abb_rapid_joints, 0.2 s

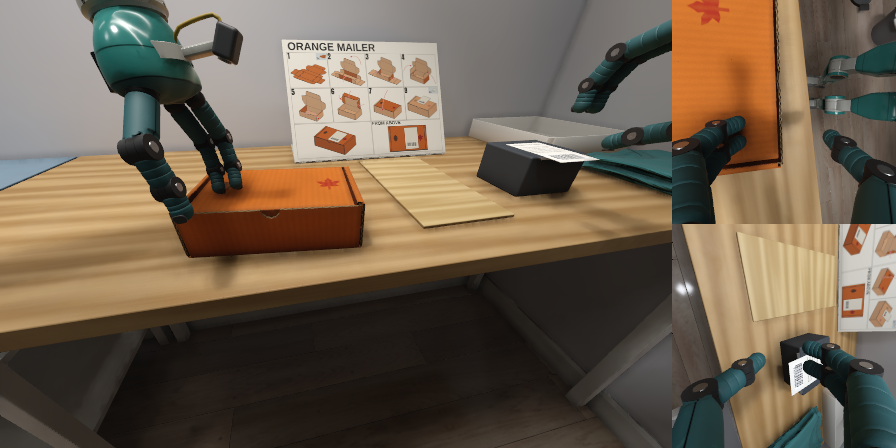R joints 128 103 -122 127 -112 36 -128, 502 -320 949, 58 18 -79, 79 11 61, 39, tips 0 -29 145, 12 27 147, -12 28 146. L joints 82 62 -57 109 -82 86 -114, 431 137 891, -15 -22 -96, -99 -2 16, 82, tips 0 51 145, 12 -49 146, -12 -49 146. Torso joints 437. Base. Head 0 32. Camera 193 0 997, 85 0 -53, 0 -100 0
T_ROB_R: MoveAbsJ [127.7,102.7,-121.8,127.2,-111.8,36.5,-128.1], vmax, fine, tool0;
T_ROB_R: g_MoveTo 39.1;
T_ROB_R: Set_thumb [0.0,-28.5,145.2];
T_ROB_R: Set_index [11.5,27.4,146.6];
T_ROB_R: Set_middle [-11.5,27.9,146.4];
T_ROB_L: MoveAbsJ [81.8,61.8,-57.4,109.2,-82.5,86.0,-113.9], vmax, fine, tool0;
T_ROB_L: g_MoveTo 82.4;
T_ROB_L: Set_thumb [0.0,50.8,145.5];
T_ROB_L: Set_index [11.5,-48.7,146.0];
T_ROB_L: Set_middle [-11.5,-48.7,146.5];
Set_torso [437.4];
Set_base [0.0,0.0,0.0];
Set_head [0.0,31.9];

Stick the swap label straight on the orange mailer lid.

T_ROB_R: MoveAbsJ [121.5,108.1,-122.0,125.9,-130.3,30.5,-121.5], vmax, fine, tool0;
T_ROB_R: g_MoveTo 39.4;
T_ROB_R: Set_thumb [0.0,-28.5,145.3];
T_ROB_R: Set_index [11.5,27.8,146.7];
T_ROB_R: Set_middle [-11.5,28.2,146.4];
T_ROB_L: MoveAbsJ [81.7,61.7,-57.5,109.0,-82.4,86.1,-114.1], vmax, fine, tool0;
T_ROB_L: g_MoveTo 83.9;
T_ROB_L: Set_thumb [0.0,50.7,145.5];
T_ROB_L: Set_index [11.5,-49.0,146.0];
T_ROB_L: Set_middle [-11.5,-51.7,146.5];
Set_base [0.1,0.0,0.0];
